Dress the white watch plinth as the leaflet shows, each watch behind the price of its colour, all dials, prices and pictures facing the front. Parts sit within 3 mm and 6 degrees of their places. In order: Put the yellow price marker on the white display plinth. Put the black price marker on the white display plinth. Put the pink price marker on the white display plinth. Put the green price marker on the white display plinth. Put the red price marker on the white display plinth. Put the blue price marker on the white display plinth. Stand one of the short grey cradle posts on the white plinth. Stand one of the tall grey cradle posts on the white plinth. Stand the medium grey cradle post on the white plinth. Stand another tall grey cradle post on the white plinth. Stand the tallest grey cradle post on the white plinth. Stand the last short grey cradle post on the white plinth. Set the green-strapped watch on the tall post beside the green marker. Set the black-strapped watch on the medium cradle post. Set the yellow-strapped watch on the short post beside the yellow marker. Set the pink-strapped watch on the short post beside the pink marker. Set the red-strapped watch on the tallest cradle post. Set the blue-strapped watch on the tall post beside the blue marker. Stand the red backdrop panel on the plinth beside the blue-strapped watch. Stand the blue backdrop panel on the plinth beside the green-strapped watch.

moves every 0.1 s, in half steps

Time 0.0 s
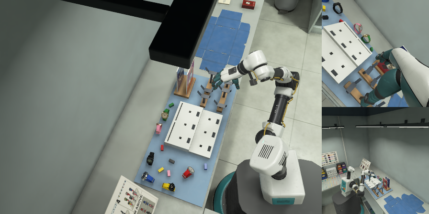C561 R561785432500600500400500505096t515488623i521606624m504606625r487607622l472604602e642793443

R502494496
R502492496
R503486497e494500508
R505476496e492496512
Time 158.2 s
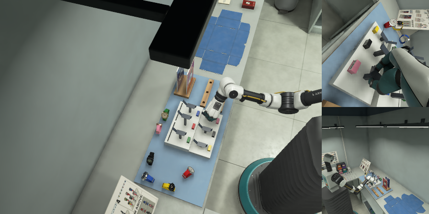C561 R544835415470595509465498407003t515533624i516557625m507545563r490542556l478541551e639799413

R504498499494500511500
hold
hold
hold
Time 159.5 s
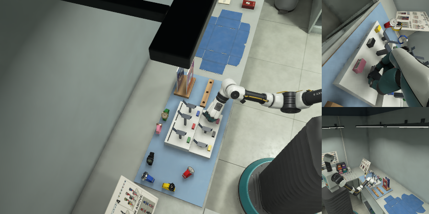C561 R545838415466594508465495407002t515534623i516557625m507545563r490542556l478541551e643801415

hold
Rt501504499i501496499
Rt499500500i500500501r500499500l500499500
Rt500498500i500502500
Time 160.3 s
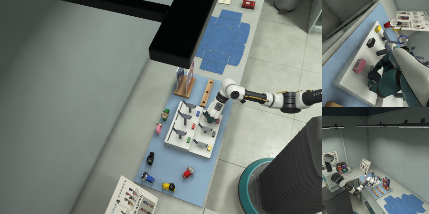C561 R545838415466594508465495407016t514525623i515568625m507544565r490541557l478541552e643801415

Rt501490501m500499508r500499506
R502488499l501498503
R502472499m499500505r500500502l501498503
R501458502500504500500t500503500r500500502
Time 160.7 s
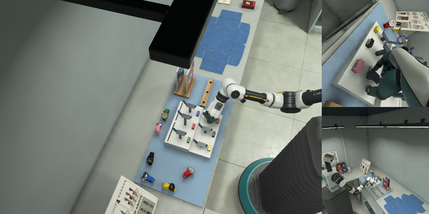C561 R545837415466594508465495407026t515516624i515571625m507543572r490540563l479539556e642801415

R501454507503512500500t500506500m500500502r500500502l500500502
R500446518504528499500t500507500r500500502
R500434534507544499500m500500501
R499424545508558501500l500501501
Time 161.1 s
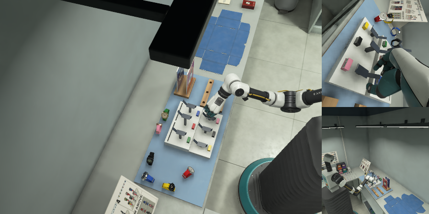C561 R544825420469594517448498415021t515522624i515571625m507543574r490540566l479538559e643801416

R499422551508564501500
R499424551507564502500
R499424554507564502500
R500426555507566502500
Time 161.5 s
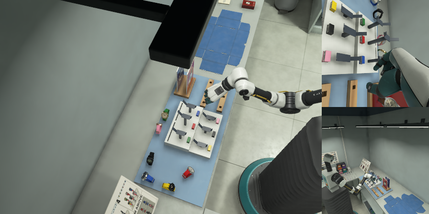C561 R545810432480592533416501446020t515522624i515571625m506543574r490540566l478539560e641800414

R500424555508566503500
R500428552508564503500
R500428552508564503500
R502436546507556505500
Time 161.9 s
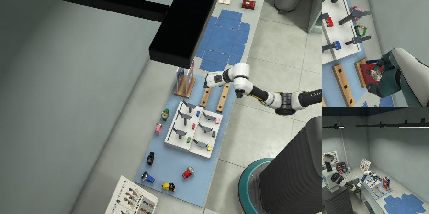C561 R545796444496590543400500490020t515522624i515571625m506543574r490540566l478539560e632796410

R503450534505544503500
R503468521504528502500
R501484507503512500500
R502494499
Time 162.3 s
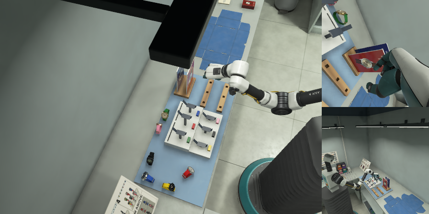C561 R545789449504589545401498512020t515522624i515571625m506543574r490540566l478539560e627792409

hold
hold
B502500503
B509499512
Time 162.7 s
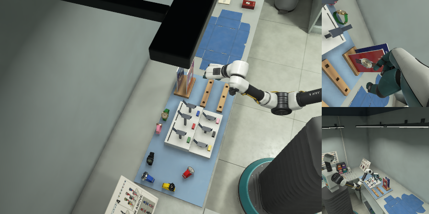C561 R545789449504589545401498512020t515522624i515571625m506543574r490540566l478539560e627792408

B519497524
B529496536
B536496545
B541496551
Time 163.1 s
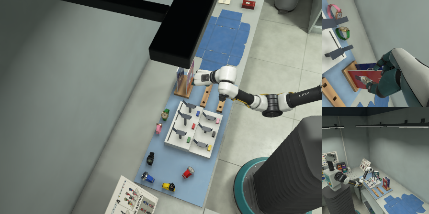C561 R525789438499589545400498502020t515522624i515571625m506543574r490540566l478539560e610792405

B543495554
B542495553
B538496549
B532497541
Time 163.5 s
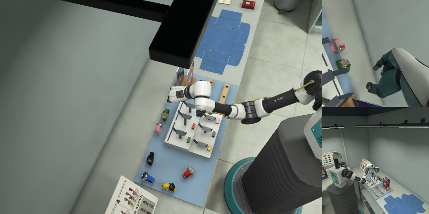C561 R498789418494589545401499489020t515522624i515571625m506543574r490540566l478539560e585792396

B523497530
B514498518
hold
hold
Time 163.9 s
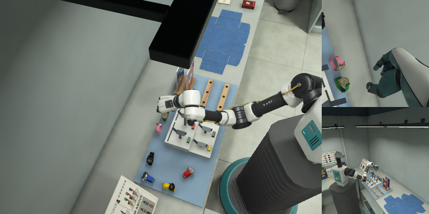C561 R485789405490589545402499481020t515522624i515571625m506543574r490540566l478539560e576793392

hold
hold
hold
hold
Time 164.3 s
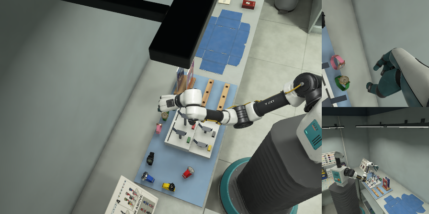C561 R486789406490589544402498481020t515522624i515571625m506543574r490540566l478539560e576792392

hold
hold
hold
R501514507500510500500t500490500i500510500
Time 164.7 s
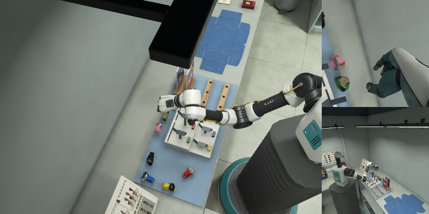C561 R485789406490589544402498481020t515522624i515571625m506543574r490540566l478539560e576792392

R495538515502522499500
R490562525503534497500
R488576532504540499500
R489584536504544499500
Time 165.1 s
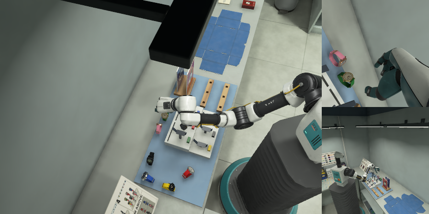C561 R484801411502588547400500503034t515513624i515581625m506543574r490540566l478539560e577793391

R489586536504544499500
R492584533506540500500
R494576529506534500500
R497556518504524502500
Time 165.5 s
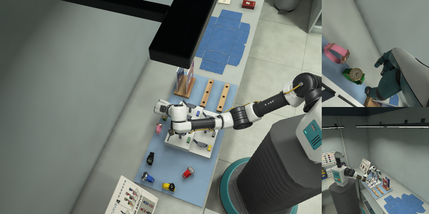C561 R482817418515587547404501529035t515513624i515581625m506543574r490540566l478539560e575792391

R499536508501512502500
R501516502501504502500
hold
hold
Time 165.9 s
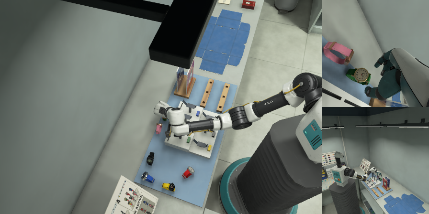C561 R482825420518587547407500537035t515513624i515581625m506543574r490540566l478539560e575791390

R502514499
R500530497500498500500
R500538497
R502530499
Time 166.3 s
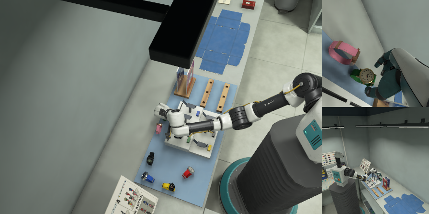C561 R481830419518586547407500536035t515513624i515581625m506543574r490540566l478539560e575791390

R503522497
R503512497
hold
hold
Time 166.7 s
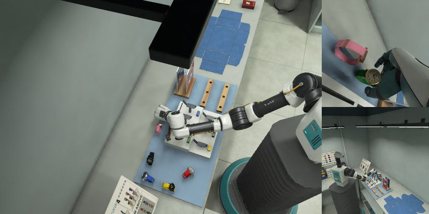C561 R481834419518586547407500536035t515513624i515581625m506543574r490540566l478539560e575792390

hold
Rt500506500i500495500
hold
Ri500495500
Rt500504500i500496500
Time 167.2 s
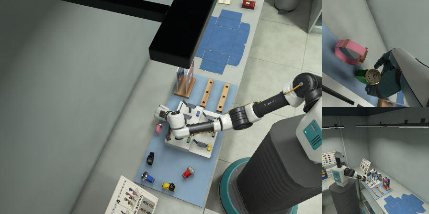C561 R481834419518587547407500536028t515517624i515577625m506543574r490540566l478539560e575792390

Rt500504500i500496500
Ri500496500
Rt500504500i500496500
Rt500502499i500498500
Rt500508498i501493499m500500498r500500498l501500498
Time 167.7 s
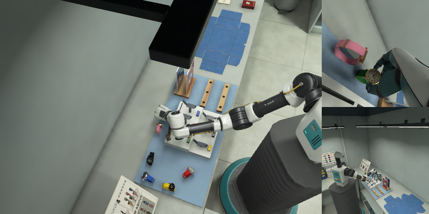C561 R481834419518587547407500536023t516520625i515574625m506543574r490540566l478539560e575792390

Rt500513497i501488498m500500497r500500497
R503488497500498500500t500514497i501487497m500500497l501500497
R505476493500496500500i502486497m500500497r500500497
R513458481500486497500i502486497m500500497r500500497l501500497
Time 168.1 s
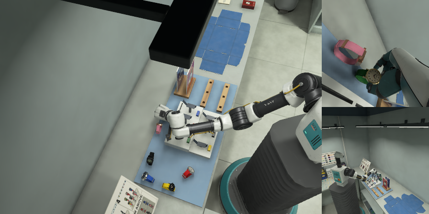C561 R481832419518587547406500535021t515522624i515572625m506544571r490540563l479539557e576792390

R521442460502470496500t501512498i501489498m500500497
R530432443503456495500t501507499i500493499m500500497r500500497l500500498
R535428433505446493500t501506499i500494499m500500497l500500498
R538426433506440492500t501508499i501492499m500500497r500501497
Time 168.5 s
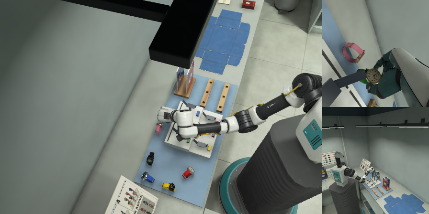C561 R486820409506585552400503507022t516522624i515573625m506544567r490540560l479539554e583798388

R542428435505438493500t501510498i501490498m500500497l500501498
R545436448503438495500t500511498i501489498r500501498
R550444463503436495500t500513498i501487498m500501498
R553452473502436496500t500514497i501486497r499501499l500501499
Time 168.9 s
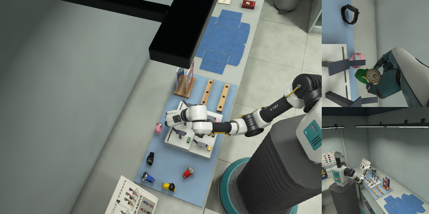C561 R494807398485584553407507463021t516522624i515572625m506544564r490541557l479540552e590802386

R553458473499436498500t501514497
R548464470496436501500r500501499l500501499
R541470465496436501500r500501499
R534480463494438502500
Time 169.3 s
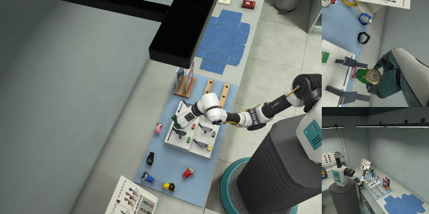C561 R503799392462584540434506425021t516522624i515572625m506545563r490542556l478541551e595805396

R523492462493440504500
R514504467494452502500
R506512479496470501500
R502514490496486501500t500511498i502488498
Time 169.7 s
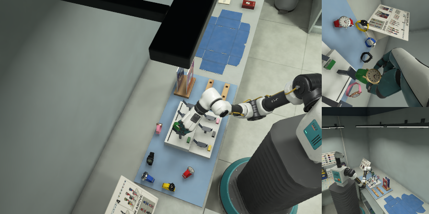C561 R506799385450584523461502408021t516522624i515572625m506545563r490542556l478541551e598805408

R500506494t500510498i502490498r500501499
Rt499505499i501494499r500501500
Rm500500501r500500501l500500501
hold
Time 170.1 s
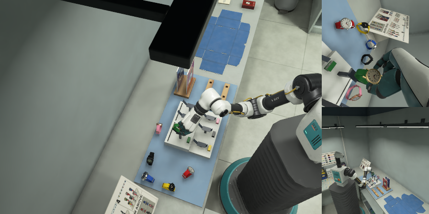C561 R506801384449584520464500407022t515521624i515573625m506545563r490543556l478542551e599805410

Rl501500501
hold
R499498498
hold
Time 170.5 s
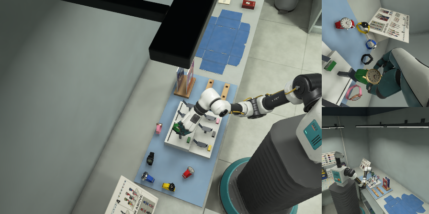C561 R505801385449584520464500407023t515521624i515572625m506545564r490543557l479542552e599805410

hold
hold
R504498499500498503500
R506502498500498506500
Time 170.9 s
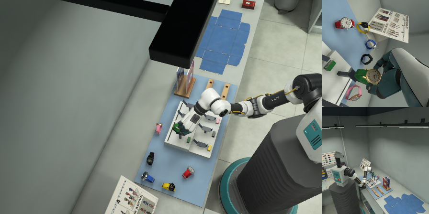C561 R505801385448583520465500406023t515521624i515572625m506545564r490543557l479542552e599805411

R509504498499498508500
R509504498499498508500
R506506498500498506500
R503506497
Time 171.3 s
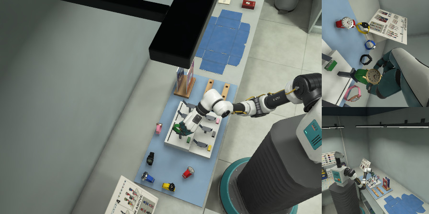C561 R506803385444581518466498406023t515521624i515572625m506545564r490543557l479542552e603806412

R500508497
R500506497
R502502499t501507499m500500501r500500501
R502500499t501509499i501492499r499500500
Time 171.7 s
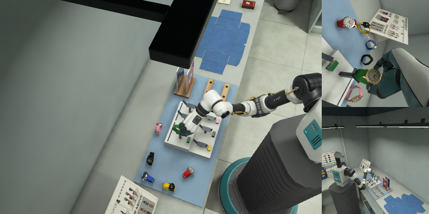C561 R506805385444581518466498406022t515521624i515572625m506545564r490542558l479542552e604806412

Rt501510498i501490498m500500499r500500499
Rt501511498i501489498l500500499
Rt501512498i501487497
Rt501514498i502486497r500501499
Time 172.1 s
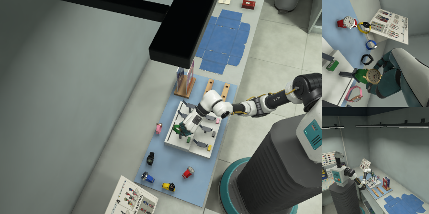C561 R506805385444581518466498406022t516522624i515572625m506545563r490542557l478541551e604806412

Rt501514497
Rt500510498i501490498
Rt500503499i500496499r500499500
Rt500499500i499501500
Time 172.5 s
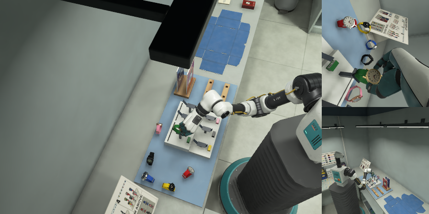C561 R506805385444581518466498406023t516521624i515572625m506545563r490543556l478542551e604806412

Rt500497500i500503500
Rt500495500i500505500
Rt500493500i500507500m500499505r500499504l500499504
Rt500495500i500505500m500500506l500499503
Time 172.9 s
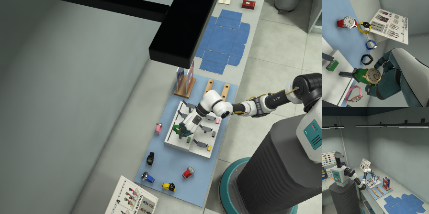C561 R506805385444581518466498406031t515515624i515579625m506544566r490541558l478541553e604806412

Ri500502500m500500506r500499507l501498506
Rm500500506r500499505l500500503
Rm500499505r500499505l500500503
Rr500500502l500500502
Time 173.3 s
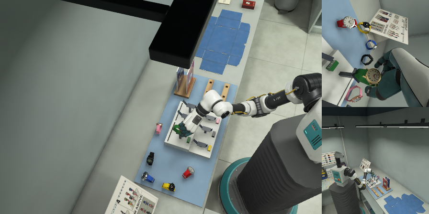C561 R506805385444581518466498406033t515514624i515580625m506543573r490540565l478540558e604806412

Rr500500502
hold
R503494497i500501500l500500501
R503482497
R502466496499502498500
R499460490495508497500l501499501
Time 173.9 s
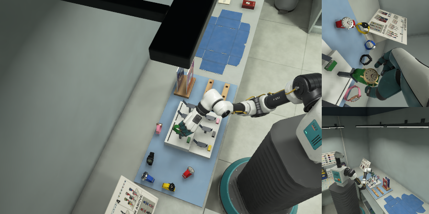C561 R506802385444581518465497406033t515514624i515580625m506543574r490540566l478540559e603806412

R497464481488518492500
R490470467481530487500
R478472456477540483500
R464482449473546481500
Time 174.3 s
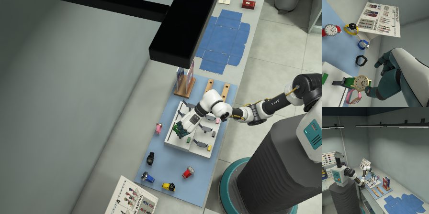C561 R505796380453586518451491413033t515514624i515580625m506543574r490540566l479539560e596805398

R454494447470548481500
R443510452467550481500
R435522458469552482500
R432534464470552484500
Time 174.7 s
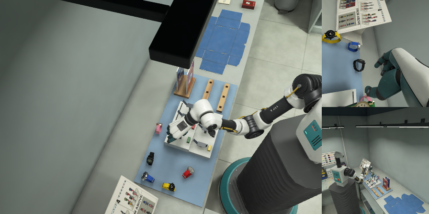C561 R493798369474596509420484443033t515514624i515580625m506543574r490540566l479539560e588800382

R430540468469552485500
R430546471470552486500
R427550470469554485500
R426554472470552484500
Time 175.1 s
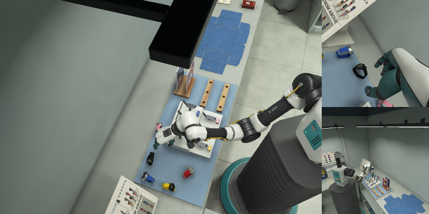C561 R479808362487599495403487480033t515514624i515580625m506543574r490540566l479539560e581794375

R428556475471552485500
R435556477473548487500
R443554480475544490500
R463542487483530493500
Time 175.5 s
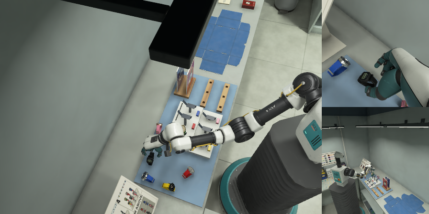C561 R465820356494597478401497516033t515514624i515580625m506543574r490540566l479539560e571784372

R481532493492518497500
R493516498
hold
hold
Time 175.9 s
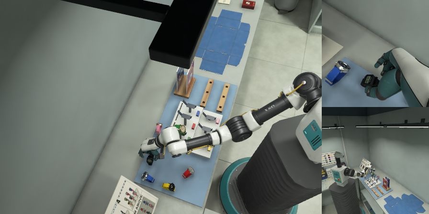C561 R462824355494597475403500523033t515514624i515580625m506543574r490540566l479539560e568781371

hold
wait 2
R506514500
R507530499
R507538499499502498500
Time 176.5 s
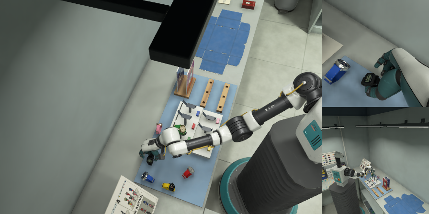C561 R462828355494597475403500523033t515514624i515580625m506543574r490540566l479539560e569781372

R503530500
R503520500
R502510499
R503502497
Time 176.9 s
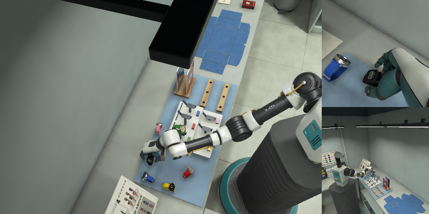C561 R462833355494597475403501524033t515514624i515580625m506543574r490540566l479539560e569781372

hold
hold
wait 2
R504496499
hold
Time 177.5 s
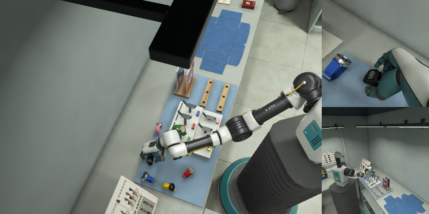C561 R462833355494597475403501524033t515514624i515580625m506543574r490540566l479539560e569781372

hold
hold
Rt499505500i500495500
hold
Rt500505500i500495500
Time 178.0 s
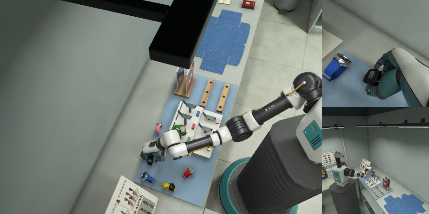C561 R463834355494597475403501524027t515517624i515576625m506543574r490540566l479539560e569781372

Rt500504500i500495500
Rt500504500i500495500
Rt500504500i500495500
Rt500504500i500495500
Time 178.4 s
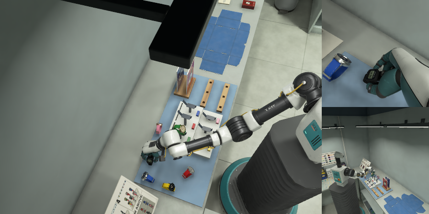C561 R463834355494597475403501524020t515522624i515571625m506543574r490540566l479539560e569781372

Rt500504500i500495500
Rt500504500i500495500
Rt500501500i500501500
Rt501505499i501495499r500500499l500500499
Rt501510497i502489497m500500497r500500497l500500498
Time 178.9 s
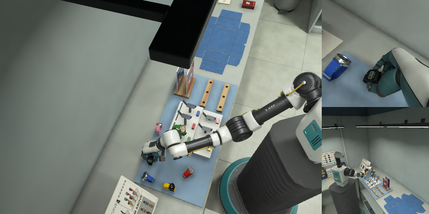C561 R462833355494597475403501524018t515524625i515570626m506543574r490540566l479539560e569781372

Rt501514496i502485496l501500497
Rt501513497m500500497r500500497
R507488499501498502500t501513497m500500497r500500497l501501497
R516474500501494502500m500500497
